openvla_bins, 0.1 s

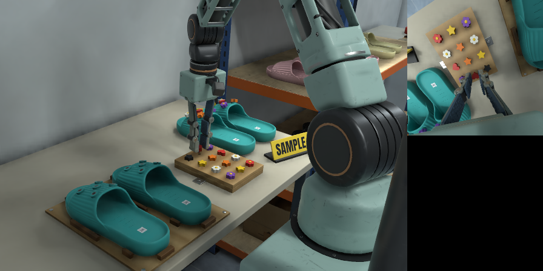R -10 15 1113, -5 90 43, -76 24 -60, 20. Base. Camera 535, 5 -91 -42

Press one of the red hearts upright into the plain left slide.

120 125 117 126 128 125 0 128 128 128
